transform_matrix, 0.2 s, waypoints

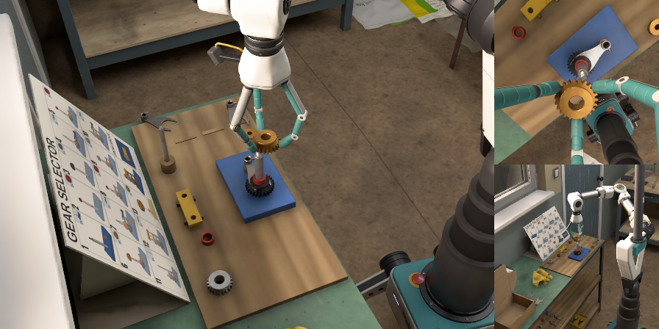R 502 -58 191, 0 -1 -100, -88 -48 0, 45, tips 0 -29 198, 24 13 198, -26 16 199. Base. Camera 675 654 911, -13 -67 -73, -97 23 -4
matrix: 0.479 -0.878 0.002 0.502 -0.878 -0.479 -0.009 -0.058 0.009 0.002 -1.000 0.191; gripper: 0.045; thumb: 0.000 -0.029 0.198; index: 0.024 0.013 0.198; middle: -0.026 0.016 0.199
base: 0.000 0.000 0.000

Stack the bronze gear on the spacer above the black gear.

matrix: 0.479 -0.878 0.010 0.509 -0.877 -0.479 -0.034 -0.072 0.035 0.007 -0.999 0.184; gripper: 0.030; thumb: 0.000 -0.016 0.195; index: 0.007 0.004 0.193; middle: -0.009 0.006 0.194
